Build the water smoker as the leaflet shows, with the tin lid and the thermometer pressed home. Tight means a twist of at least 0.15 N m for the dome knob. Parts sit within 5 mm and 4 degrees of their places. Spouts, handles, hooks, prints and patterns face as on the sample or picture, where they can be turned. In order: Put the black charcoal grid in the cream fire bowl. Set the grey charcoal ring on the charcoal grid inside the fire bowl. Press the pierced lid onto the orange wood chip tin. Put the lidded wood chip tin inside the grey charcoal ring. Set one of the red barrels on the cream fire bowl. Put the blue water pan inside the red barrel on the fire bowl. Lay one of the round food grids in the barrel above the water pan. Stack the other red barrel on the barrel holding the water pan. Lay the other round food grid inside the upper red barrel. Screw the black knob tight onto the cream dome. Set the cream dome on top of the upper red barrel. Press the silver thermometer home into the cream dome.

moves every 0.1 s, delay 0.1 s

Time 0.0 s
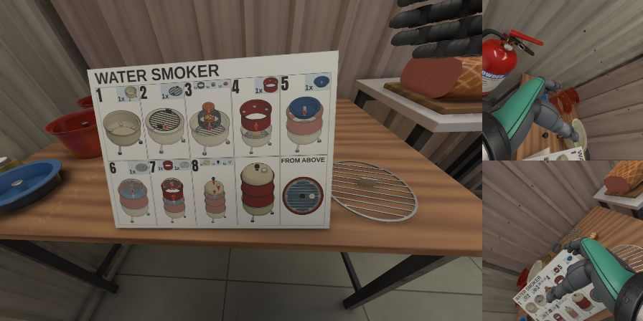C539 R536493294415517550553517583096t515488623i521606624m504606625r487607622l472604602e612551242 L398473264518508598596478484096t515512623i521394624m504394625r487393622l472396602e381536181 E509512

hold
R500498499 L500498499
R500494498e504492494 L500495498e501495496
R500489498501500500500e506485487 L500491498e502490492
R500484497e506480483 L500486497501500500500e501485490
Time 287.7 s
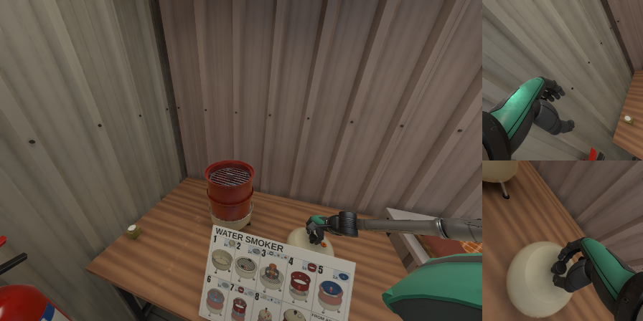C528 R581648361501600499491501600035t515522624i524572625m506572626r490540567l479539559e616544283 L376518322479592531549538421058t515490624i521417625m504417626r487416622l473414609e381544231 E477526

R499500500500531500500i500496500m500495500
R499500500500543500500t500504500i500496500m500496500
R499500500500548500500t500504500i500496500m500501500e485509522
R500500500500549500500t501508498i500497499m500496498r500500498
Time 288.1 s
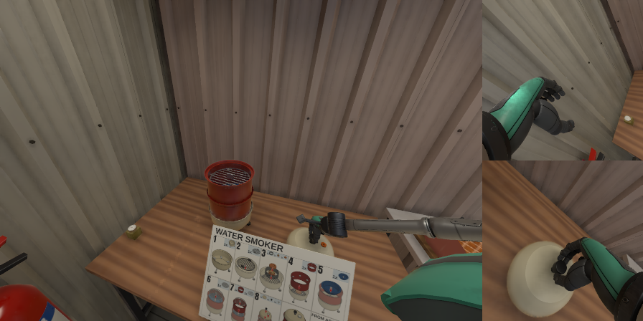C528 R580648361500600499533501594027t515526624i524568625m506567625r490540567l479539559e614546286 L376518322478592532549538422058t515490624i521417625m504417626r487416622l473414609e381544231 E477526

R500499500499549499500t502518494i499492497m500490496r500500497l500500497
R499500500499549499500t504527490i498489496m499487495l501500497
R500500500499549499500t505525491r500500497
R500499499499550500500t508525491i498488497m499486495r500500497l501501498
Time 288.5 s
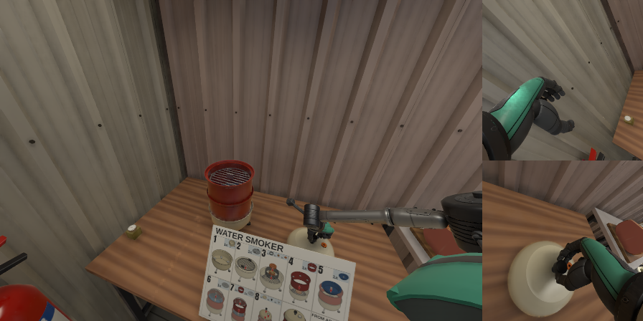C528 R580648361500600500587500549023t512529623i524566624m506567625r490540564l479539557e605551297 L376518322478592531549538422058t515490624i521417625m504417626r487416622l473414609e381544231 E477526

R499499499498550500500m500485495l501500498
R499499500498549500500t512525491r500500497l500500498
R499499500499549500500t512524492i498491497m500486495l500500498
R499499500499549500500t514521494i498493498m499488496r500501497l500500498
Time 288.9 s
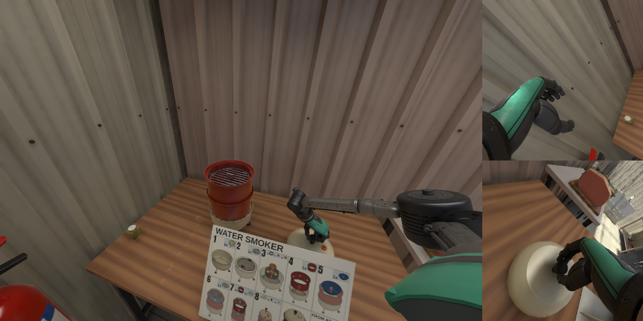C528 R581648361500600499597499478021t508529623i524564624m507567625r490540561l479540555e593557306 L376518322478592532549538422058t515490624i521417625m504417626r487416622l473414609e381544231 E477526

R500499501499549500500t514518495i498494498m499490496r500501497l500501498
R500499501499548500500t510513497i498496499m499493498r500500498
R501500500500539500500t503504499i499498499m500497499r500499501l500500501
R501500500500526500500t498500500i500499500m501501500
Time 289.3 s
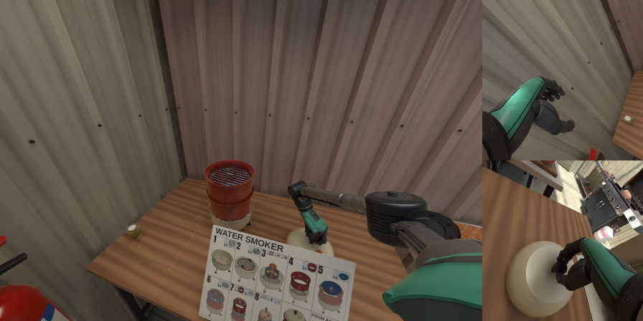C528 R581648362500600499558499418022t511529624i524565625m506567625r490541558l478541552e581563311 L376518322478592531549538422058t515490624i521417625m504417626r487416622l473414609e381544231 E477526

R501500500500507500500t499499500i500501500m501502500
R501499500500488500500t500499500m500502500
R501499500501470500500t501498500i500502500m500502500
R501500500501457500500t501494500i500506500m500505500r500500501l500500501e525486492
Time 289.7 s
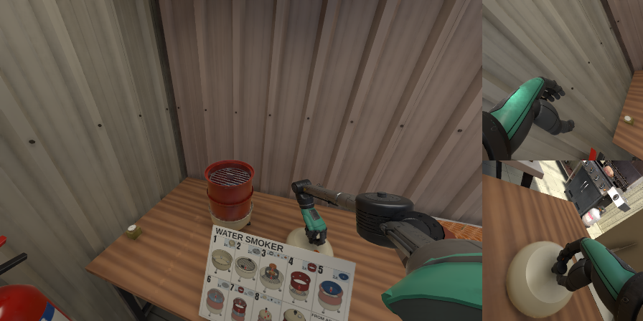C528 R581648362500600499546499411026t508526624i524567625m507569625r490540559l478540554e579564311 L376518322479592532549538421058t515490624i521417625m504417626r487416622l473414609e381544231 E477526

R500500499501452500500t504491500i500507500m500505500r500500502l500500502
R500500499501451500500t505494500r500499503l500500503
R500500499501452500500m499502500r500500502
R500499500500452500500t502500501r500500502
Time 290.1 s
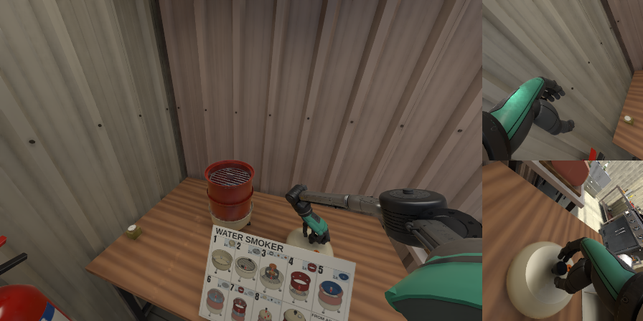C528 R581648362501600499592499461040t512519624i524573625m507574625r490540561l478540556e590558307 L376518322479592531549538421058t515490624i521417625m504417626r487416622l473414609e381544231 E477526

R500499500500452500500t501501501r500500502l500500502
R500500500501452500500i499501501r500500502
R500500499501452501500t501501500r500500502
R501500499501451501500r500501502l501499502
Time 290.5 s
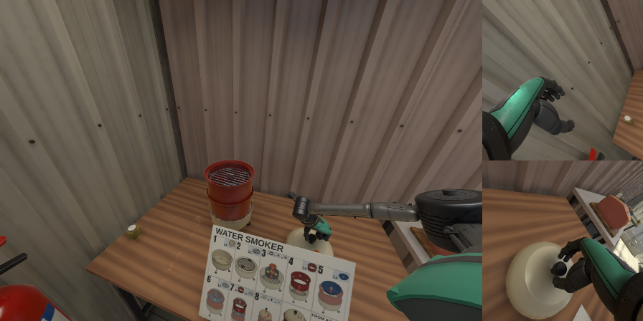C528 R580648362501600499595499532040t514519625i524574625m506575625r490539564l478540558e601553300 L376518322479592531549538421058t515490624i521417625m504417626r487416622l473414609e381544231 E477526

R501500500501451501500
R501500500500452500500t500502500i500497500m500497500
R501499500500452500500t501506499i500496499m500497499l500500499
R500499500501453501500t500502500i500498500m500498500l500500499
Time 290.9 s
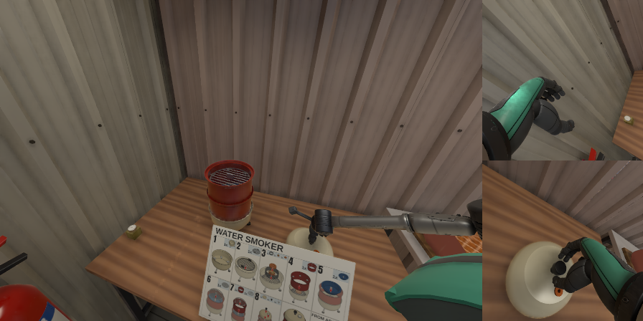C528 R580648361501600498541501591038t515520624i523573626m506573625r490540566l479539560e613546287 L376518322479592532549538421058t515490624i521417625m504417626r487416622l473414609e381544231 E477526

R501500500501462501500l501500500
R502500501501474501500l500500501
R502499502500487501500
R501499502500496501500
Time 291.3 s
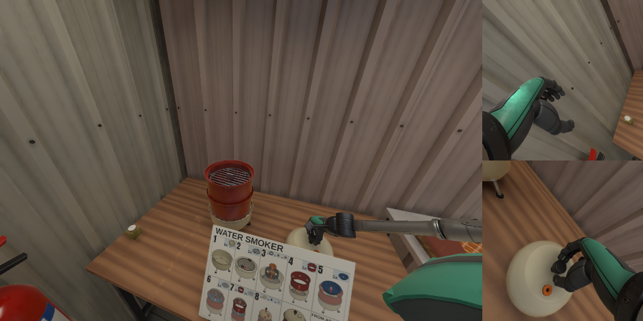C528 R580648360501600499494501600035t515522624i523572626m506572625r490540566l479539560e616544283 L376518322479592532549538422058t515490624i521417625m504417626r487416622l473414609e381544231 E477526

R500499501
hold
R500499500500502500500t500498500i500502500m500502500
R499499499500508500500t500497500
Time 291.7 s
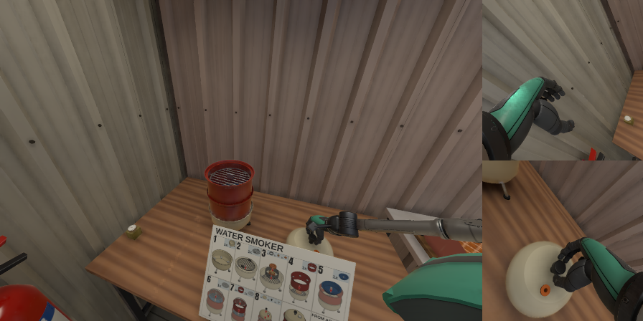C528 R580648361500600499490501600035t515522624i523572626m506572625r490540566l479539560e616544283 L376518322479592531549538421058t515490624i521417625m504417626r487416622l473414609e381544231 E477526

R497498499500514500500t501500500i500499500m500499500
R497498500500518500500t500501500
R499499500500519500500m500499500
R500500500500520500500
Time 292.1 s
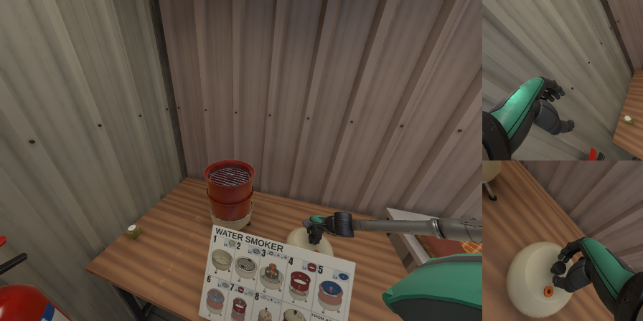C528 R579648361500600499508501600036t515521624i523572626m506572625r490540566l479539560e615544284 L376518322478592532549538422058t515490624i521417625m504417626r487416622l473414609e381544231 E477526

R500500500500520500500
R499500499499513499500
R500500499499505499500
hold
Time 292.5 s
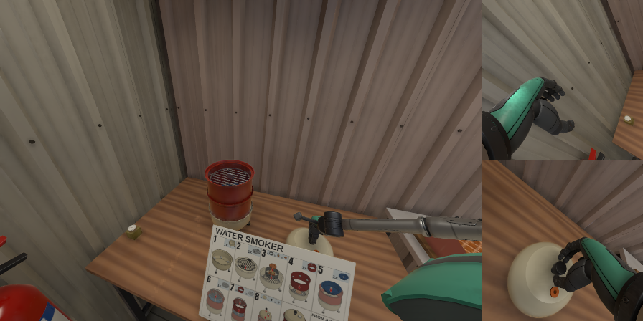C528 R579648361500600499534501594036t515521624i523572626m506572625r490540566l479539560e614546286 L376518322479592532549538421058t515490624i521417625m504417626r487416622l473414609e381544231 E477526

Rt500503500i500496500m500497500
Rt500509500i500493500m500491500
Rt500511500m500489500
Rt500505500i500493500m500495500
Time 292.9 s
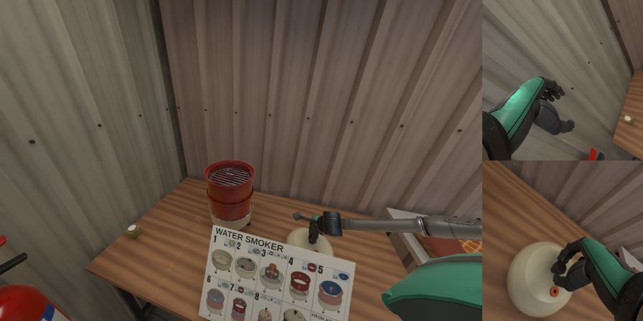C528 R579648361501600499535501594029t515524625i523568626m506569625r490540566l479539560e614546287 L376518322479592532549538422058t515490624i521417625m504417626r487416622l473414609e381544231 E477526

Rt501507498i500494498m500497498l500500499
Rt502523492i498488496m500490495r500500498l500500497
Rt504536484i497482493m499483492r500500497l501500497
hold
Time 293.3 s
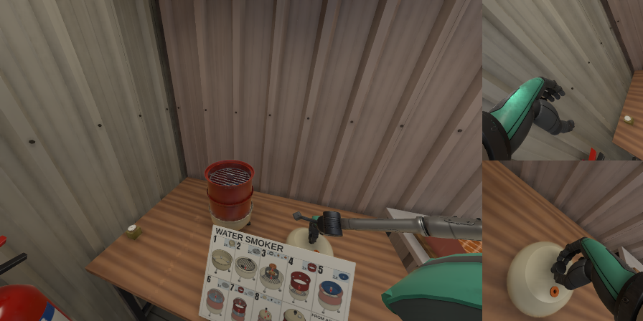C528 R579648360501600499535501594022t515528624i524565626m506565625r490540564l479539558e613546287 L376518322479592531549538421058t515490624i521417625m504417626r487416622l473414609e381544231 E477526

Rt503528490i498485495m500487495r500500497l501501497
Rt504527489m500487494r500500497
hold
Rt503526490m500487495r500500497l500500498
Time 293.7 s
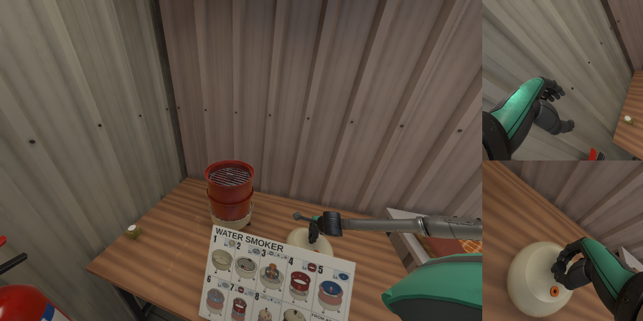C528 R579648360501600499535501594022t515529624i524565626m506565625r491540561l479540555e614546287 L376518322479592532549538421058t515490624i521417625m504417626r487416622l473414609e381544231 E477526

hold
R500499500500501500500
R500501500500505500500r499501498l500501498
R499503500500510500500
R500504500500515500500t504528489m499487494r500501498
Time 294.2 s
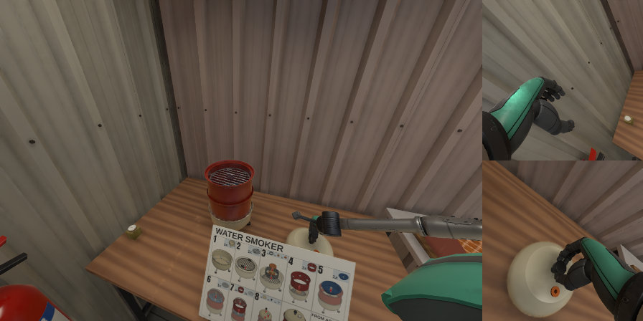C528 R579648361501600499541500591022t513528624i524564625m506565625r490541558l479541552e613547288 L376518322479592532549538422058t515490624i521417625m504417626r487416622l473414609e381544231 E477526

R500504499500520500500t506532487i497484494m499485493r500501499l500501499
R500505499499522500500t509536484i497482493m499483492
R501505499499523500500t511538483i497481493m499480491r500501499
R501505498499524500500t514538482r500501499
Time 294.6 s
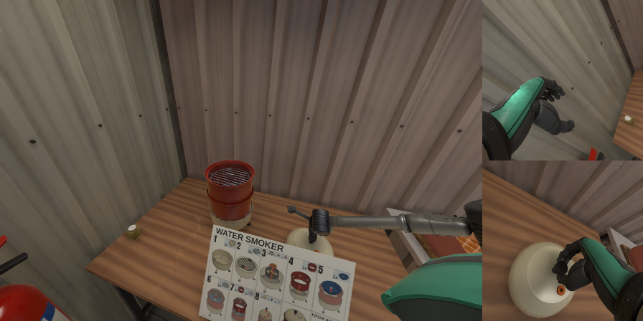C528 R579648361500600500563500577020t508529623i524563625m506567625r490542557l478542551e610549291 L376518322479592532549538422058t515490624i521417625m504417626r487416622l473414609e381544231 E477526

R501505497499524500500t516538482
R501505497499523500500t519538483i497484494r499501499
R501505497499522500500t521536484i497486495
R501506498498516500500t523535484i497488495m499480491
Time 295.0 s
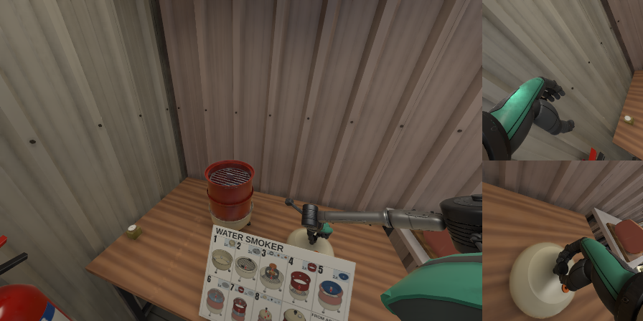C528 R579648361500600500585499553018t503530622i524560624m506567625r490543556l478542551e606552296 L376518322479592532549538422058t515490624i521417625m504417626r487416622l473414609e381544231 E477526

R501505498498509500500t525533486i497489496m499481492
R501505498499506500500t526531487i497490496m499482492
R501505499500506500500t527531487
R501506499499506501500t526530488i497490496m498482493
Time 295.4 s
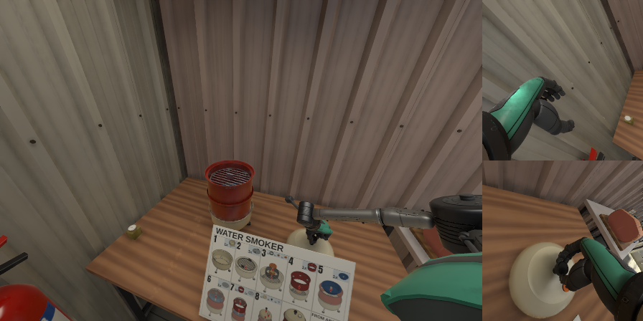C528 R579648361501600500591499542018t503530622i524560624m507567625r489543556l478542551e604553298 L376518322479592532549538422058t515490624i521417625m504417626r487416622l473414609e381545232 E477526

R501506499499505501500t526529488
R501505499499504500500
Rm499483493
Rt525530488i496489496
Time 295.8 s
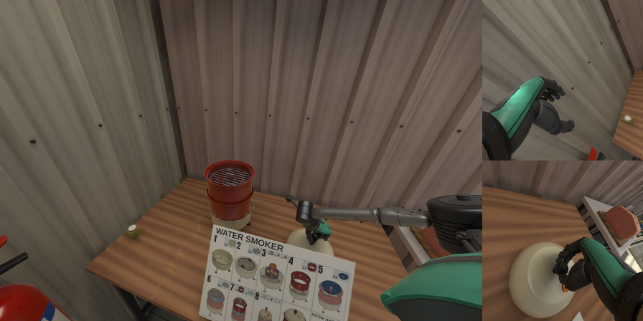C528 R579648361501600500592500538019t504530622i525560624m506567625r489543556l478542551e603554298 L376518322479592532549538422058t515490624i521417625m504417626r487416622l473414609e381545232 E477526

Rt525531487i496488496m499482493
Rt525532486i496487495m499482492
R501506499500489500500
R501506500500472500500t524533486
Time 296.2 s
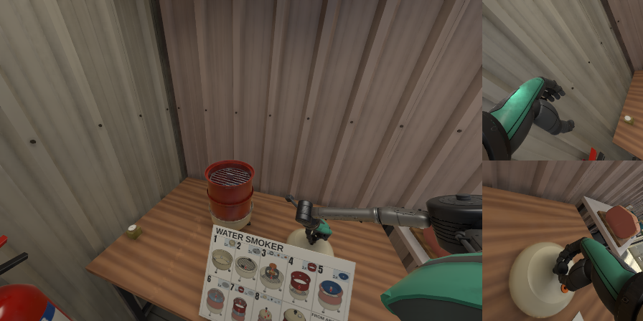C528 R579648361501600500592500540019t506530623i524561625m505567625r489543556l478542551e603554299 L376518322479592532549538422058t515490624i521417625m504417626r487416622l473414609e381545232 E477526

R502505500499466500500t523535484i497484494
R502505500499470500500t520537483i497482493
R501503500500480501500t516538481i497479492m501483492
R501502500
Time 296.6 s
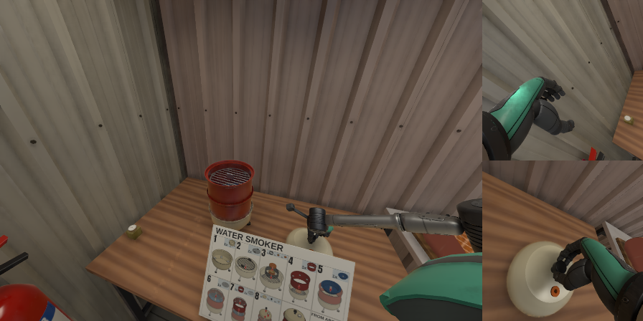C528 R579648361501600499565500576021t519529624i523565625m504564624r489543556l478542551e609550293 L376517322479592532549538422058t515490624i521417625m504417626r487416622l473414609e381545232 E477526

R500501500500499500500t510539481i497477491
R500501500t508539481i497476491
Rt507538481
Rt506538482
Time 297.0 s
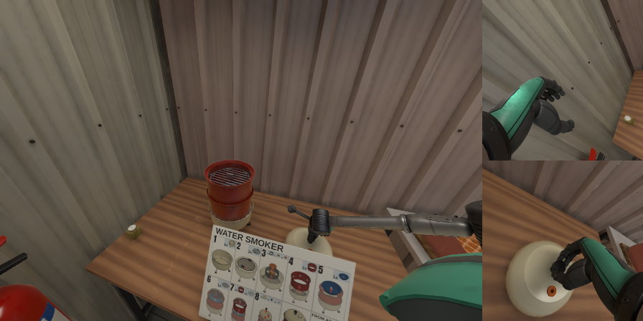C528 R579648361500600499561500579020t522529624i523566625m504563624r489543556l478542551e611549291 L376518322479592532549538422058t515490624i521417625m504417626r487416622l473414609e381544231 E477526

Rt505538482m501485493
hold
Rt503537482
Rt502532486i498480492m500488494
R499503501t501514496i499491498m500495498
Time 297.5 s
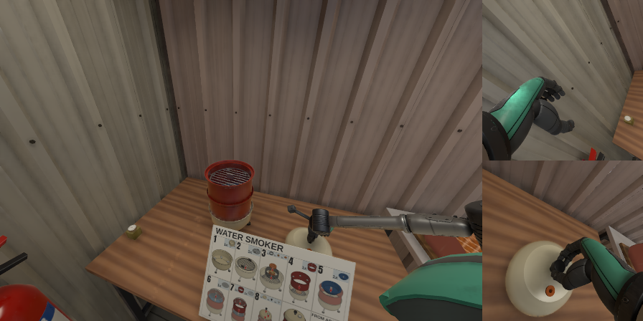C528 R579648361500600500562500579020t523529624i523566626m505562624r489543556l478542551e610549291 L376518322479592532549538422058t515490624i521417625m504417626r487416622l473414609e381544231 E477526

R498505501t500499500i499500500m500501500
R499505501i499501500
Rt501499500i500502500m500502500
R499504500t501499500i500502500m500503500
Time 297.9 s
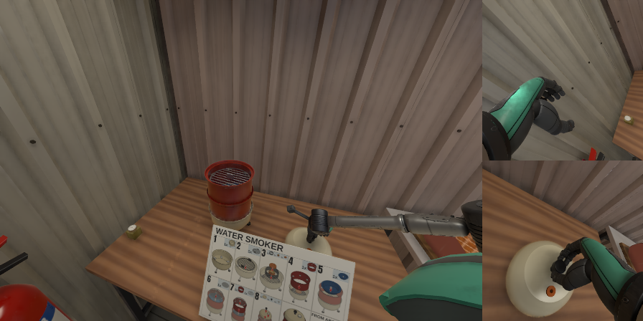C528 R579649361500600500562500578024t522526624i523568626m505564624r489543556l478542551e610550292 L376518322479592532549538422058t515490624i521417625m504417626r487416622l473414609e381544232 E477526

R499502500499501500500t500496500i500504500m500505500r500500501
R500501500499507500500t496492500i500507500m501509501r500499502l500500503
R500500500500514500500t494494500i501505500m501509501r500498506l501498505
R500499500500517500500t494497500i501501500m501504501r500499504l501497505
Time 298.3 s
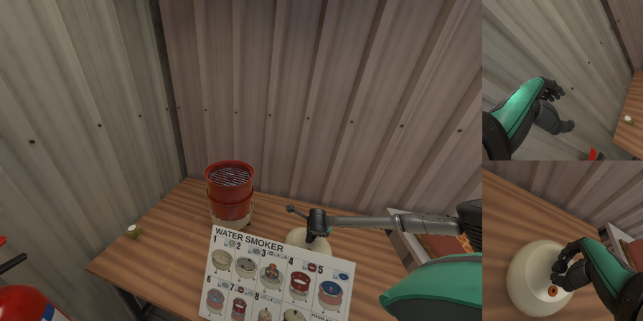C528 R579649361500600499568501574036t521521624i523574626m505571625r490542557l478542552e609550292 L376518322478592531549538422058t515490624i521417625m504417626r487416622l473414609e381544231 E477526

R499500500500517500500t495502500i501497499m501499500r500499508l501498506
R500500500500518500500t498506500r500499505
R500500500500520500500t499501500i500498500m500499500
R500499500499515499500t500505499i499498500m500498499
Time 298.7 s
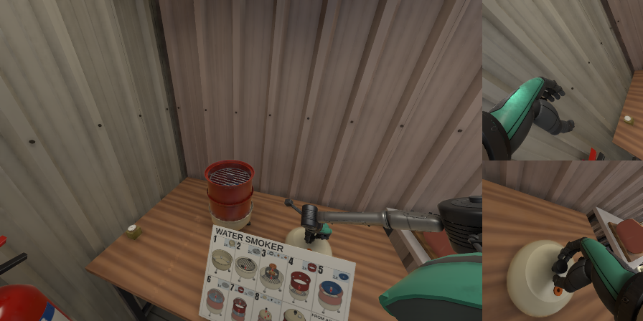C528 R579649361500600499585501553034t515523624i524572625m506572625r490540565l479539559e606553296 L376518322478592532549538422058t515490624i521417625m504417626r487416622l473414609e381544231 E477526

Rt500499500i500499500m500499500
R500500500500501500500
Rt500499501m500500501
Rt500505500i500494500m500494500
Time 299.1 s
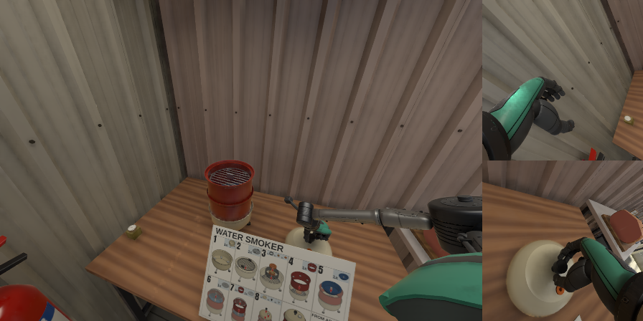C528 R579649361500600499590500544033t515523624i524571625m506571625r490540566l479539559e603554298 L376518322479592532549538421058t515490624i521417625m504417626r487416622l473414609e381544231 E477526

Rt500510500i500490500m500489500
Rt500508499i499497500m500496499
Rt502521493i498491497m500493496r500501498l500500498
Rt504535485i497484494m499487493r500500497
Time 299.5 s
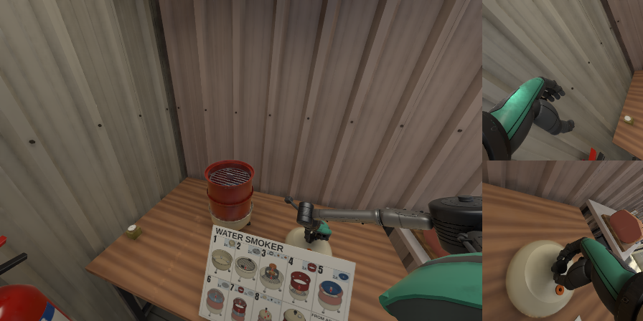C528 R579649361500600499590500544025t515526625i524567626m506566625r490540566l479539559e603554297 L376518322479592532549538422058t515490624i521417625m504417626r487416622l473414609e381544231 E477526

Rt504538482i498481493m499484492l501500497
Rt505538482i497478492m499482492r500500497
Rr500500497l501501498
Rl501501498
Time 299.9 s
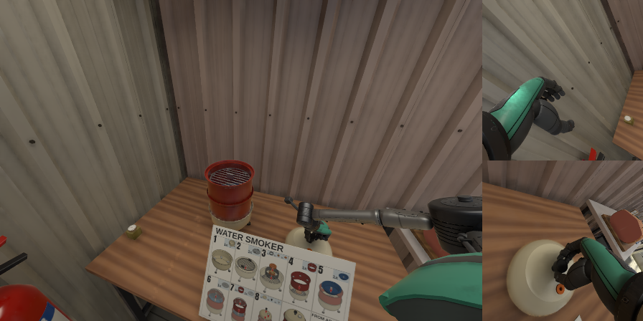C528 R579650361500600499590500545022t515529624i524567625m506565624r490540562l479539556e603554297 L376518322479592532549538421058t515490624i521417625m504417626r487416622l473414609e381544231 E477526

Rr500501497l500500498
Rl500500498
hold
Rr500501497l500501498
R500497500
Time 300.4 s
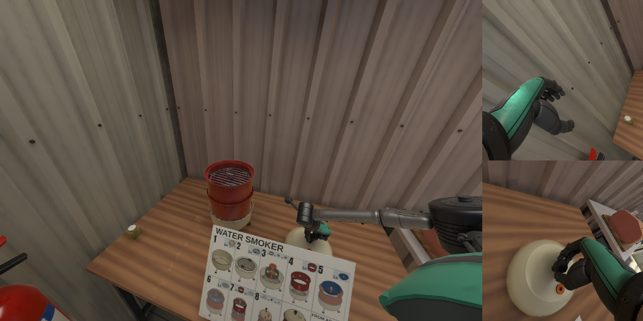C528 R579650361500600499589500545022t515529624i523567625m506565624r490541559l479540553e603554297 L376518322479592532549538421058t515490624i521417625m504417626r487416622l473414609e381544231 E477526

R501494500
R500489500t504538482r500501499l500501499
R500482500
R499479500
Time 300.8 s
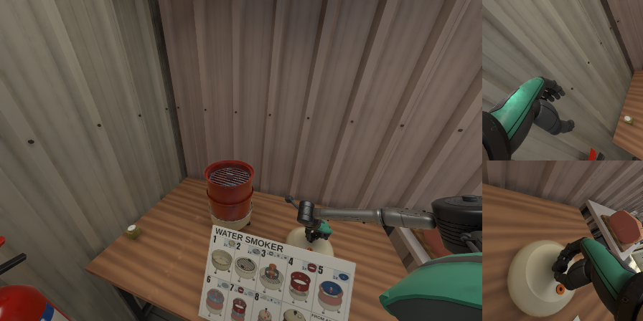C528 R579647361500600499590500545022t515529624i523567625m506565624r490542556l478541552e604554297 L376518322478592531549538421058t515490624i521417625m504417626r487416622l473414609e381544231 E477526

R500476500
R499482499
hold
R500497500
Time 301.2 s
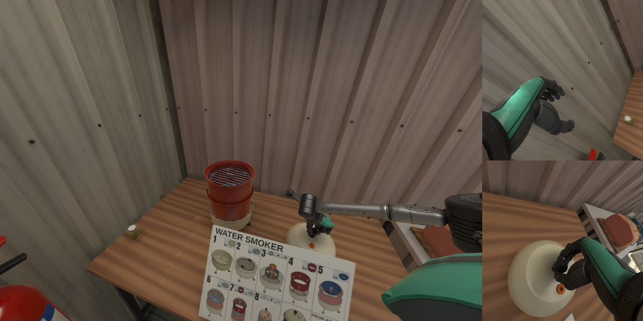C528 R579640361500600499590500544022t515529624i523567625m506565624r490542556l478542551e606551295 L376518322479592531549538421058t515490624i521417625m504417626r487416622l473414609e381544231 E477526

R500497500
hold
hold
hold
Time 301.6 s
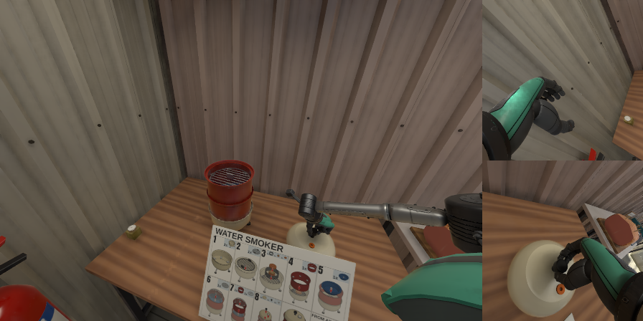C528 R579640361500600499590500544022t515529624i523567625m506565624r490542556l478542551e606551295 L376518322478592531549538421058t515490624i521417625m504417626r487416622l473414609e381544231 E477526

R499496499
hold
hold
hold
R500486499500497500500
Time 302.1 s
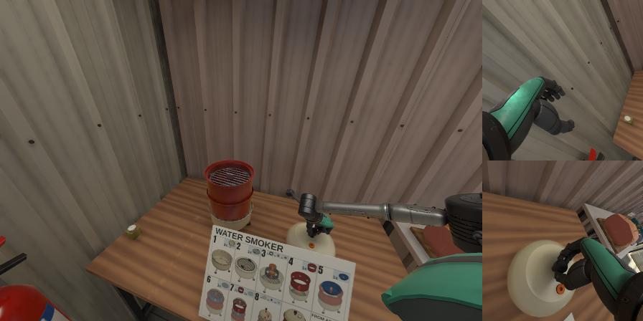C528 R579640361500600499590500544022t515529624i523567625m506565624r490542556l478542551e606551295 L376518322478592531549538421058t515490624i521417625m504417626r487416622l473414609e381544231 E477526

R500473499500494500500
R500460499501491500500
R500452499500489500500
R501446499500488500500
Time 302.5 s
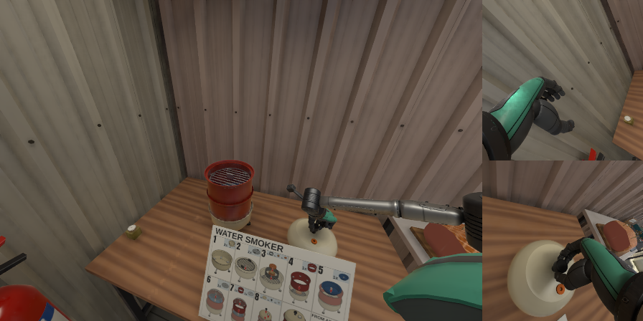C528 R579631361500600499586500551022t515529624i523567625m506565624r490542556l478542551e610547291 L376518322478592531549538421058t515490624i521417625m504417626r487416622l473414609e381544231 E477526

R501444499500488501500
R500444499500488501500
R500445499500487500500
R500445499500487500500
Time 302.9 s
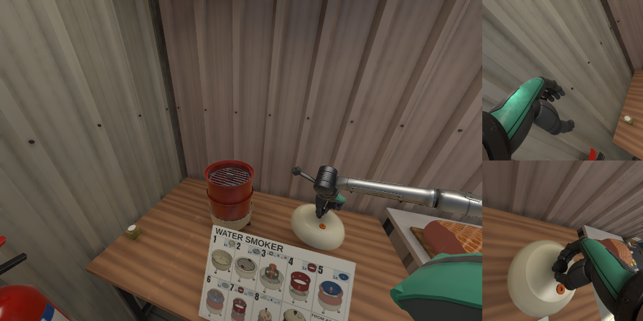C528 R579609361500600499575501566022t515529624i523567625m506565624r490542556l478542551e616540283 L376518322478592531549538421058t515490624i521417625m504417626r487416622l473414609e381544231 E477526

R498445500500487500500i498477492m500483493r500501500
R493446502500486500500
R487447504500485500500
R478451507500485501500
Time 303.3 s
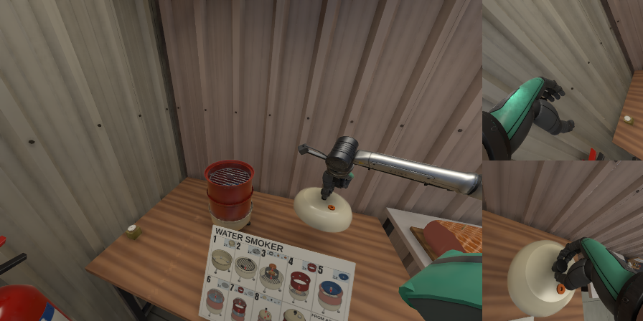C528 R578586362500600499561501579022t514529624i525567625m506565625r490543556l478542551e618536278 L376518322478592531549538421058t515490624i521417625m504417626r487416622l473414609e381544231 E477526

R471457511500484501500
R463465515501485501500
R458472517501486500500t508537482i495479492m499482492e482502532
R454479518500486500500e478499534
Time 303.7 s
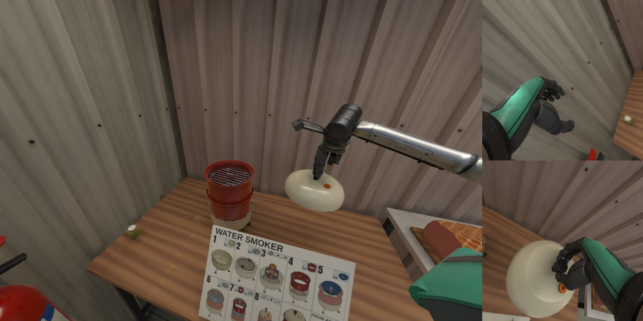C528 R566569367500600499541501591021t512530624i526566625m507566625r490543556l478542551e615537285 L376518322478592531549538421058t515490624i521417625m504417626r487416622l473414609e381544231 E477526

R453483518500487500500e475499533
R453485518501488501500e472499532
R453485518501488501500e472497529
R452484518501488501500t508538482m498482492
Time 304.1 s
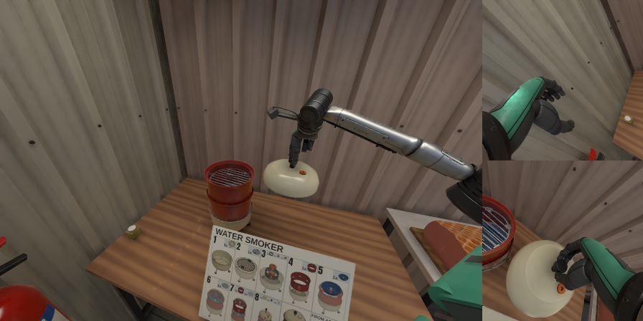C528 R546562375500600498523502597022t514529624i524567625m507565625r490543556l478542551e604537299 L375518322478592531549538421058t515490624i521417625m504417626r487416622l473414609e381545231 E477526

R452485518501488500500
R453484518501488500500
R453485518501487501500
R453485518501487501500
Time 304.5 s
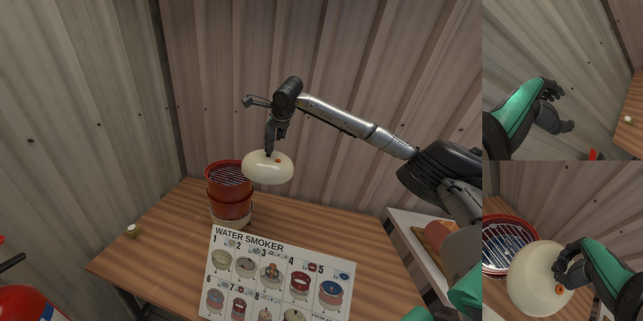C528 R525556384500600498504502600022t517529624i523567625m505564625r490543556l478542551e589534311 L376517322478592531549538421058t515490624i521417625m504417626r487416622l473414609e381544231 E477526

R453486518501488501500t503539481i497477491m500486493
R452489519501487501500
R453494518501486501500
R462507514501485501500
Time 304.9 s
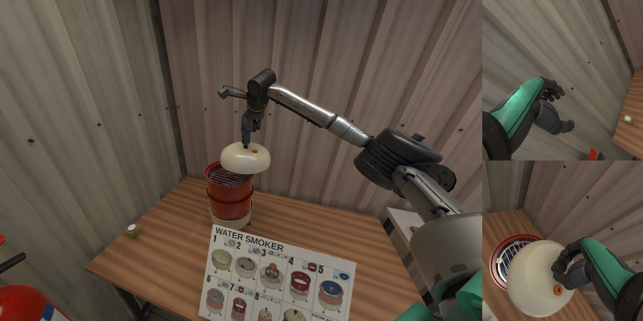C528 R505552392500600498485502599022t518529624i522567625m505563625r490543556l478542551e571531318 L376517322478592531549538421058t515490624i521417625m504417626r487416622l473414609e381544231 E477526

R473519510501486501500t502538481
R488523506501490501500
R498519502501494501500
R502511499500497501500
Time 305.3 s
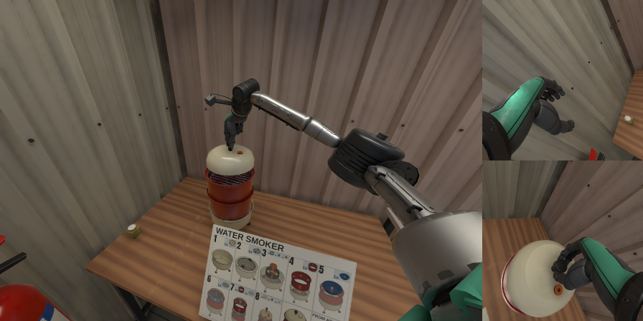C528 R492559397500600499466501594022t517529624i522568625m505564625r490543556l478542551e562533320 L376517322479593531549538421058t515490624i521417625m504417626r487416622l473414609e382544231 E477526

R501503498500498501500t502538482m501485493
R501498498
hold
R500497499
